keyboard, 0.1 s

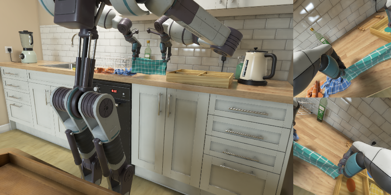R 134 74 1373, 1 100 1, 48 -1 88, 0, tips 22 42 154, 32 61 154, 6 61 155. L -81 75 1488, 0 100 2, -47 1 -88, 0, tips 18 -45 154, 29 -60 154, 6 -61 155. Base. Camera 1128, 1 25 97, 100 -3 0

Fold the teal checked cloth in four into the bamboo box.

-
